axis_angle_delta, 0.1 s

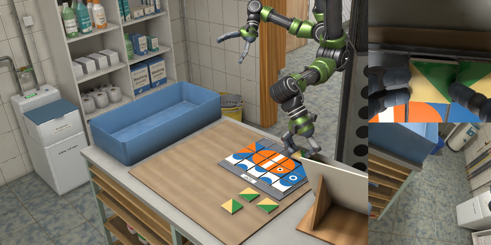R 445 -162 196, 73 46 -50, 68 -45 58, 126, tips 0 -75 146, 12 74 147, -12 74 147. L 174 489 34, -2 1 -100, -73 68 2, 36, tips 0 27 130, 12 -26 131, -12 -26 131. Base. Camera 306 1659 815, 19 -86 -48, -98 -16 -10

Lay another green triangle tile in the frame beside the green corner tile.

right position: 0.0 0.0 0.0; thumb: 0.0 0.0 0.0; index: 0.0 0.0 0.0; middle: 0.0 0.0 0.0
left position: 0.0 0.0 -0.2; rotation: -0.15 0.26 0.95 0.2; gripper: 2.1; thumb: 0.0 -0.8 -0.3; index: 0.0 0.7 -0.2; middle: 0.0 0.7 -0.2
base: 0.0 0.0 0.0
